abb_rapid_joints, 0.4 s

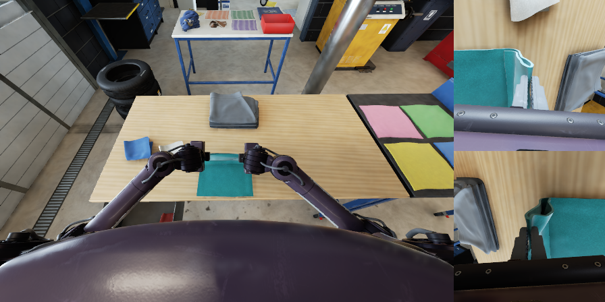R joints 9 31 -41 120 -29 -82 -12, 454 -90 928, 56 -2 -83, -83 2 -56, 5. L joints 7 31 -34 121 -38 -78 -10, 461 108 930, 56 -1 -83, 83 -2 56, 5. Torso joints 807. Base. Head 0 58. Camera 122 0 1504, 53 0 -85, 0 -100 0
T_ROB_R: MoveAbsJ [9.3,30.6,-40.6,120.1,-28.7,-81.6,-11.7], vmax, fine, tool0;
T_ROB_R: g_MoveTo 4.6;
T_ROB_L: MoveAbsJ [6.7,30.8,-33.5,120.6,-37.8,-77.8,-10.2], vmax, fine, tool0;
T_ROB_L: g_MoveTo 4.7;
Set_torso [807.0];
Set_base [0.0,0.0,0.0];
Set_head [0.1,57.9];

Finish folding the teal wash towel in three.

T_ROB_R: MoveAbsJ [29.5,46.0,-72.5,125.6,-16.4,-79.5,4.9], vmax, fine, tool0;
T_ROB_R: g_MoveTo 4.0;
T_ROB_L: MoveAbsJ [26.0,50.7,-68.1,126.9,-14.4,-73.8,-0.9], vmax, fine, tool0;
T_ROB_L: g_MoveTo 6.1;
Set_base [-0.1,0.0,0.0];
